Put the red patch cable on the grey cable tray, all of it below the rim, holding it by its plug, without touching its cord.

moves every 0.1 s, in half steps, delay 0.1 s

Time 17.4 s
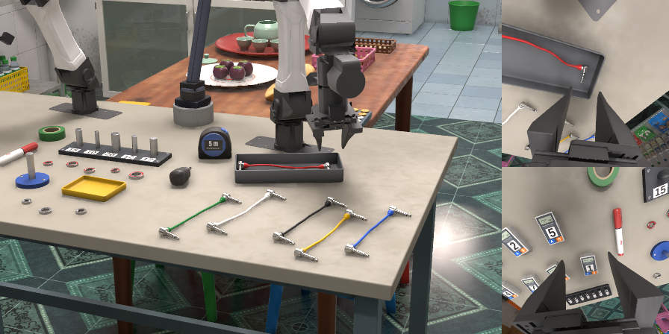C522 R349633689500600500587500450075 L543645643507600500600493503045

L488450502
L494478502500500506500
hold
hold
hold
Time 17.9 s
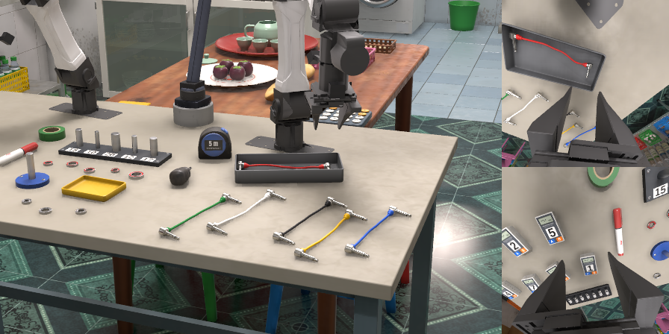C522 R349633689500600500587500450075 L541636643500600500600500503045

hold
hold
hold
hold
hold
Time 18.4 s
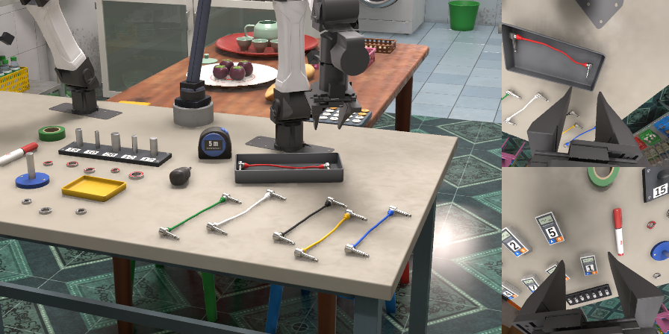C522 R349633689500600500587500450075 L541636643500600500600500503045

hold
hold
hold
hold
hold
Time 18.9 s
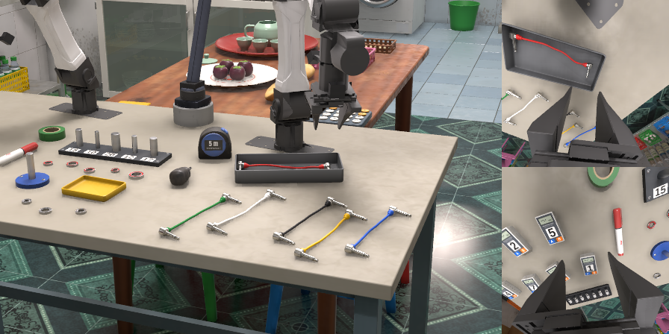C522 R349633689500600500587500450075 L541636643500600500600500503045

done
